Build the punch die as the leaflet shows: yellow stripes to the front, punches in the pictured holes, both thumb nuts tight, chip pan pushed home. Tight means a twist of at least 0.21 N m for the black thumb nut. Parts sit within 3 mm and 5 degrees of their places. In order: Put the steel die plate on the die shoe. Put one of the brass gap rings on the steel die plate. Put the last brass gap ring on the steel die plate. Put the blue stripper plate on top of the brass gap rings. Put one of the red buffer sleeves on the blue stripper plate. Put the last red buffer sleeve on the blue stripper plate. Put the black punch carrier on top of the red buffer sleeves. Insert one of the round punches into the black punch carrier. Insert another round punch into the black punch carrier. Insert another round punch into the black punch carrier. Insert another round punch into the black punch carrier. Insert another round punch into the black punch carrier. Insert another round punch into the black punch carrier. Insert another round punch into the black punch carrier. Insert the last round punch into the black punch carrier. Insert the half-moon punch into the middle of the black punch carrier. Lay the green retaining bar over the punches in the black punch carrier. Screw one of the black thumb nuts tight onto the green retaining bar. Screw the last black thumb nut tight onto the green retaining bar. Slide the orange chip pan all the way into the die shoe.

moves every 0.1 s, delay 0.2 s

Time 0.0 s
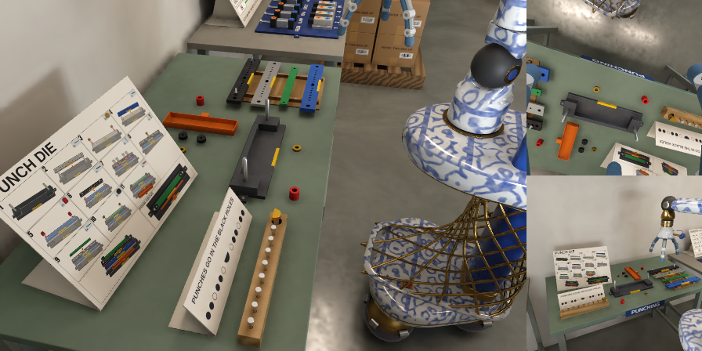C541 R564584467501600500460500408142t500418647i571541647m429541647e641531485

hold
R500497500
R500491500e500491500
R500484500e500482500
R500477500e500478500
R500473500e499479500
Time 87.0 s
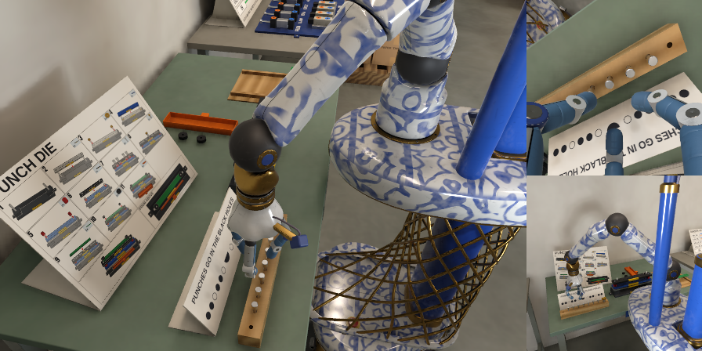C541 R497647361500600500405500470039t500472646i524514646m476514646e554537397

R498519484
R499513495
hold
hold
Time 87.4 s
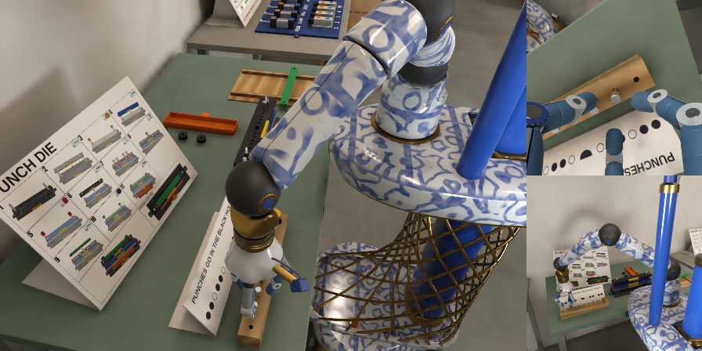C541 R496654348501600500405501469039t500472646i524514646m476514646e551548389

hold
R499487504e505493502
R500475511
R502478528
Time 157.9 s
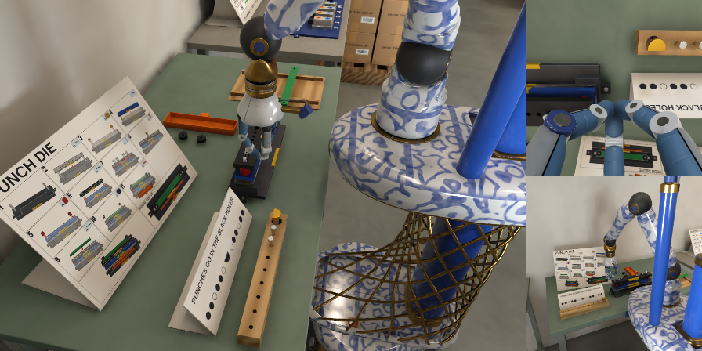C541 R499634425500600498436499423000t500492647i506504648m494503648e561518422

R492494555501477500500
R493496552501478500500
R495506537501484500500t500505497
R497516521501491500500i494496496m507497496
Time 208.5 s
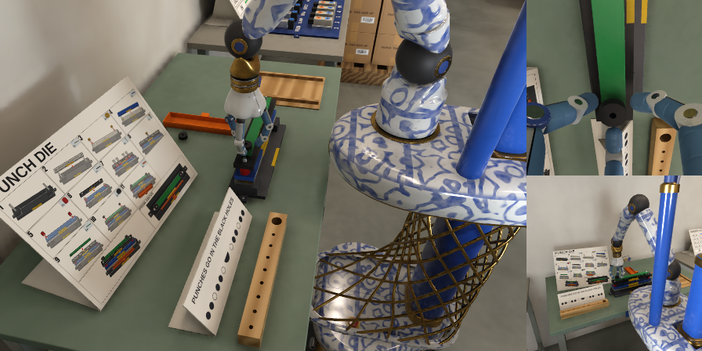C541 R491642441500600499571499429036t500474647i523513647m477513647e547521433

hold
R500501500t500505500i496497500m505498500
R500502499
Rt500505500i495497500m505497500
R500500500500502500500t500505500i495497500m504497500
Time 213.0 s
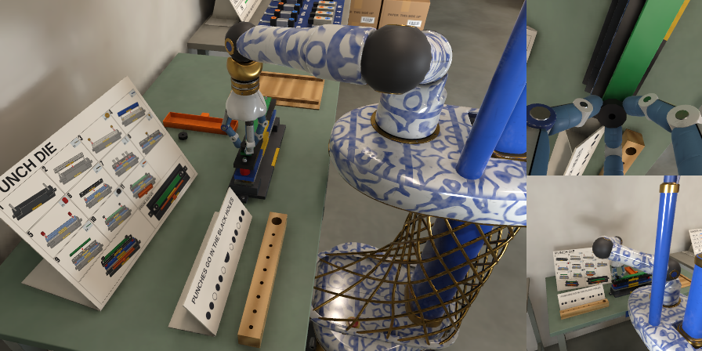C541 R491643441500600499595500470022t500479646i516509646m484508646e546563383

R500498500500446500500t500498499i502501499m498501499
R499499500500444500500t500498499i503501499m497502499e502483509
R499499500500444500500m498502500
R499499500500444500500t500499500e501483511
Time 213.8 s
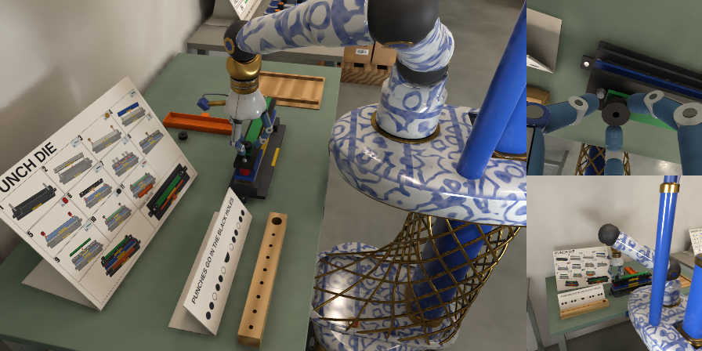C541 R491643441501600499532500595031t500475646i521511645m481511645e547549391

R500500500500445500500m498502500e501482516
R500500500500444499500i501501500m498501500
R500500500500444499500e500482519
R500499499500444500500
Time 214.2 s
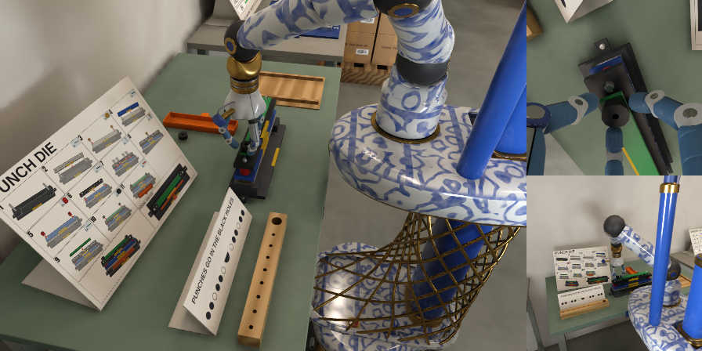C541 R491643441500600499449501586035t500474647i522512646m478513646e548540398

R501499500500444500500e501484520
R501499500500444499500
R500500500500444499500
R500500500500444500500e499488521
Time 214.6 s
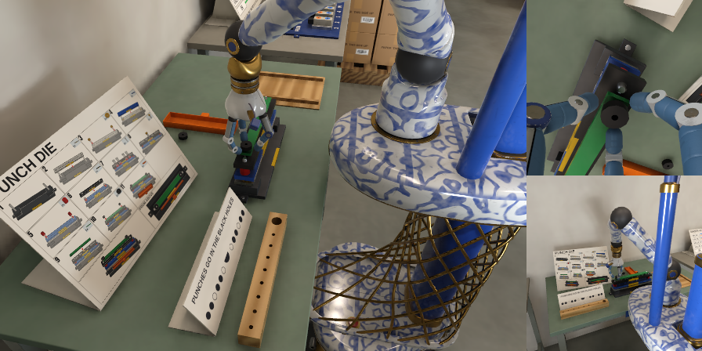C541 R491642441500600500402500518036t500474647i523513646m477513646e548533407

R500499501500445500500
R500499500500444499500
R500500500500444499500e499492519
R500500500500445500500
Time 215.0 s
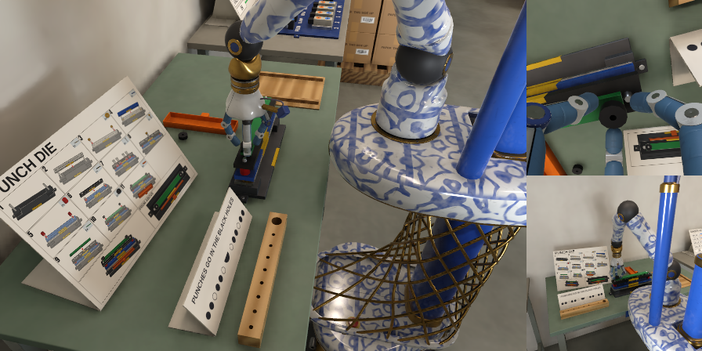C541 R491642441500600499422500437036t500474647i523513646m477513646e548527416

R500500500500444500500
R500500501500443500500e498494516
R500500501500444500500
R500500500500447499500
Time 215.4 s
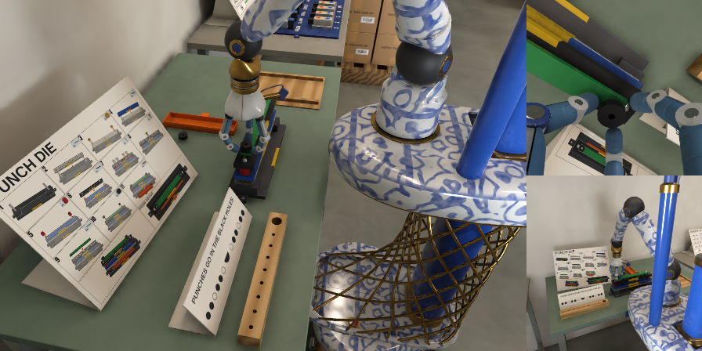C541 R491642441500600499497499400036t500474647i523513646m477513646e547523425

R500499500500457500500
R500499500500469500500e501499506
R500500500500484500500
R500500500500495500500
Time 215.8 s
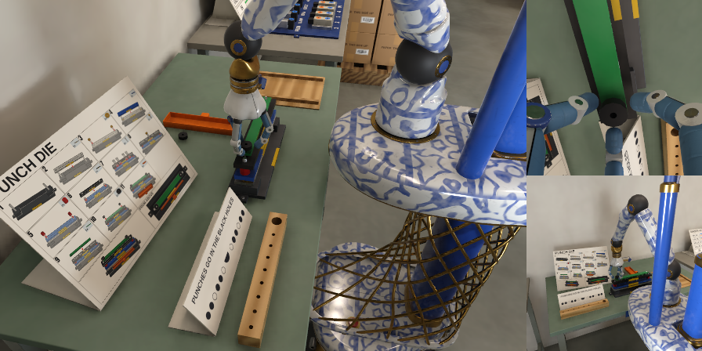C541 R491642441500600499564499423036t500474647i523513646m477513646e546521432

hold
hold
R500501499t500503500i499499500m502499500
Rt500505500i497498500m504498500
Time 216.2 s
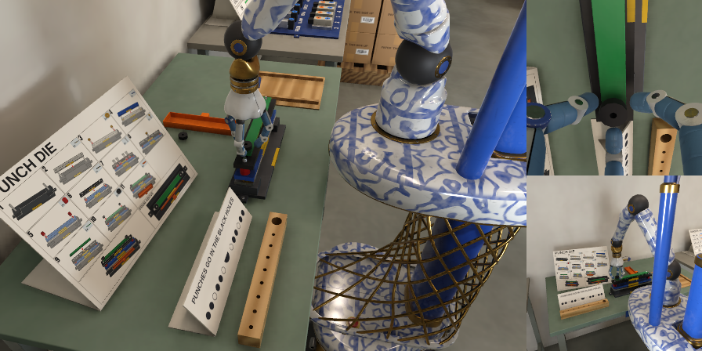C541 R491642441500600499571499429036t500474647i523513646m477513646e546521432

R500501500t500505500
R500500500500502500500t500505500i497498500m504498500
R500500500500509500500t500499500i497498500m504498500
R501500500500518500500t500499500i497498501
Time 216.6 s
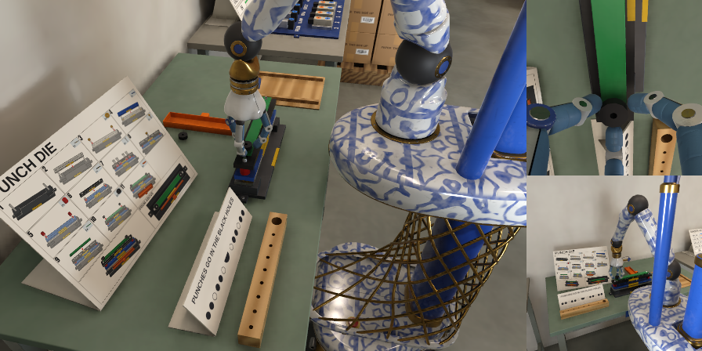C541 R491643441500600500570499429029t500478647i520511646m480511646e546522432

R501500500500534500500i496498500
R500500500500548500500t500509497i492496496m508496496
R500500500500554500500t500518493i483491490m517490490e501505482
R500500500500555500500t500524488i477487484m524484483
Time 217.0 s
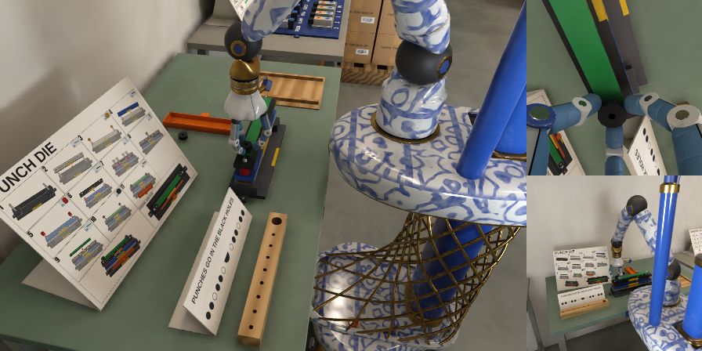C541 R491643441501600499538499407025t500477647i517509647m483510646e546522430

R501500500500555500500t500521489i480488486m522485485
R501499500500555500500t500519491i482488489m520486487e502507481
R501499500500555500500t500518491i484488489m518486488
R501499499500555500500t500517492i484488490
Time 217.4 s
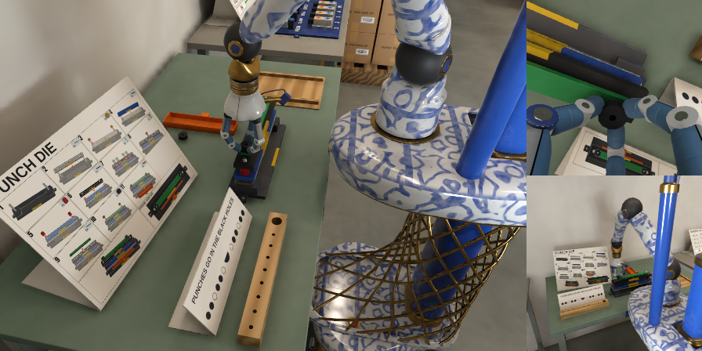C541 R491643441501600499456500410020t500481646i514509645m486511645e546524423

R501499499500555500500i485489490m517486489e501510478
R501499500500555500500
R501499499500555500500e501513478
R501499499500555500500t500516492i486489491
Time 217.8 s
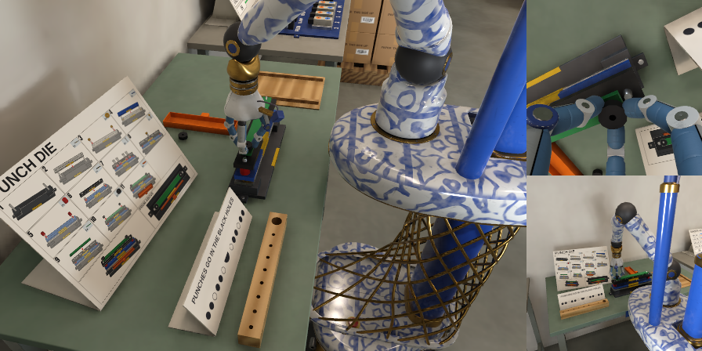C541 R491643441501600499404501472020t500481646i514509645m485511645e547528414

R501499499500555501500m517487489e502515478
R501499499500555501500
R501499499500556500500
R501499499500556500500e500519480
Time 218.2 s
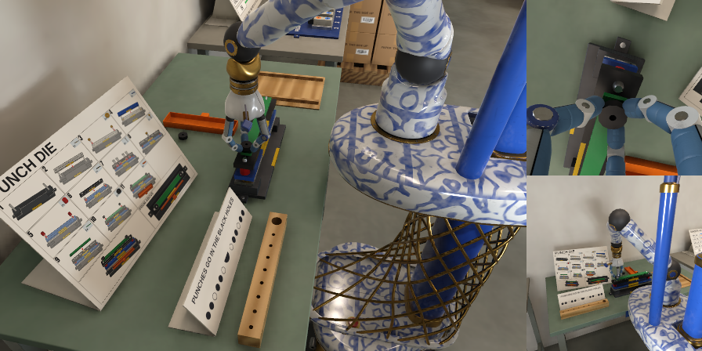C541 R491643441500600500415500553020t500481646i514510645m485511646e547535405

R501499498500555500500
R501499498500555501500e500519482
R501499499500555501500
R501499499500555500500t500515493m516485489e499519485
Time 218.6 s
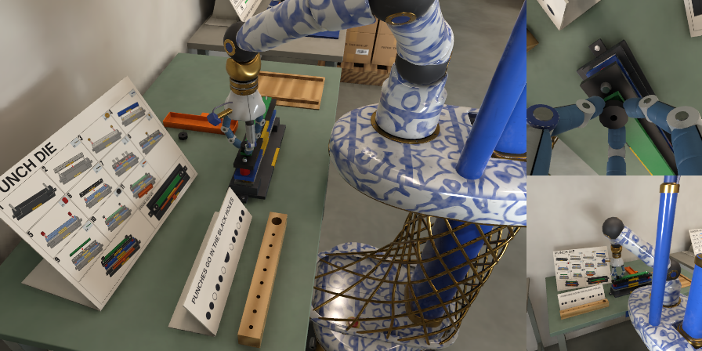C541 R491643441501600500483500599020t500481646i515510645m486512646e547542396

R500499499499555500500
R500499499500555500500e499519488
R501499499500555500500
R501499499500556501500e500519489
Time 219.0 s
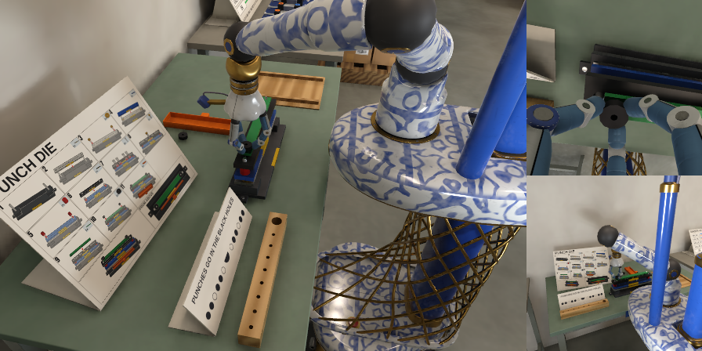C541 R491643441500600499562500578021t500481646i515510645m486512646e546550390

R501499499500555501500
R501499499500553500500t500515493i485490491m514485490e498517492
R500499500500545500500
R500499500500534500500t500515493i485491492m512486491
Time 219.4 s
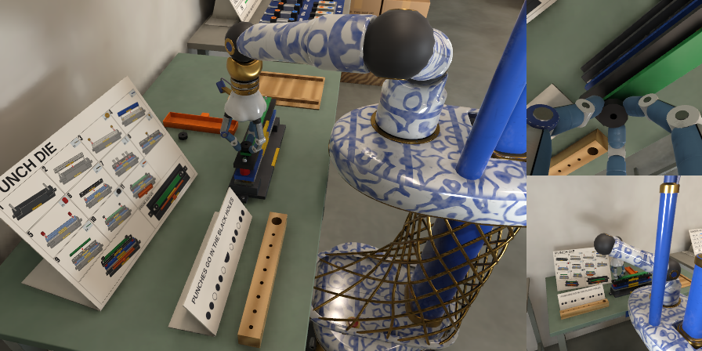C541 R491643441500600499600500506020t500481646i516509645m487511645e546558385

R501499500500519500500i486491492
hold
Rt500510495i492495496m507490495
hold
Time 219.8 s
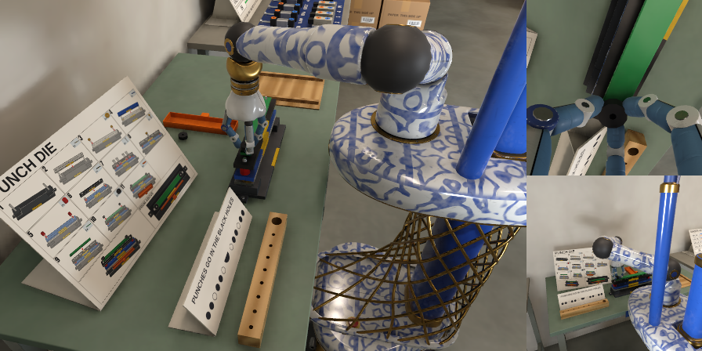C541 R491643441500600500594500465020t500480647i515509645m486510645e546563383

Ri493495496
Rt500512495i492494496m509490494
R500499500500498500500t500506498i496497498m505495497
R500499500500494500500t500500501i499500500m501500500
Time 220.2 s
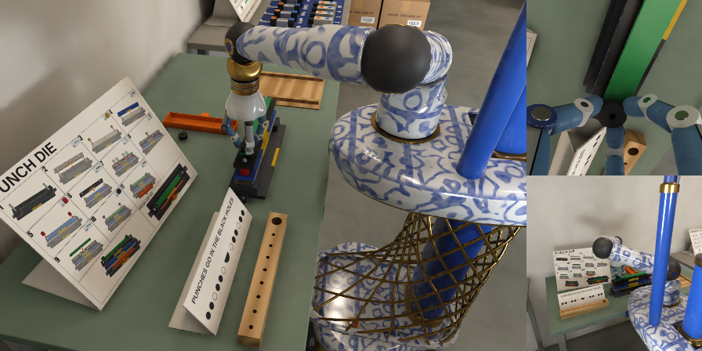C541 R491643441500600500594500465021t500479646i515509645m485510646e546563383

R500499500500481499500t500499500i501501500m499501500e500497501
R500499500500462499500t500499500i502501500m499501500
R499499500500448500500t500498499i502500500m498501500e501485507
R499498500499444500500t500497500i503500500m497502500
